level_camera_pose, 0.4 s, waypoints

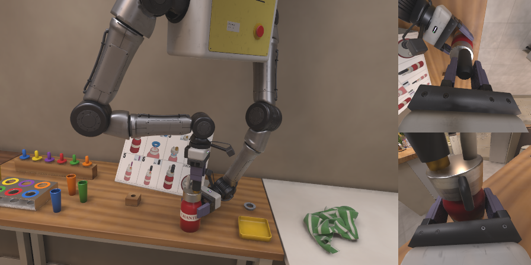R 15 525 806, -72 8 -69, -69 0 72, 72. L 24 390 794, 0 100 0, -26 0 -96, 31. Base. Camera 606, 2 29 96, 100 -7 0
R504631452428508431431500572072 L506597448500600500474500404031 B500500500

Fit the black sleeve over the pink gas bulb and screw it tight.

R504631451429509430430500571094 L506597449500600500476500403042
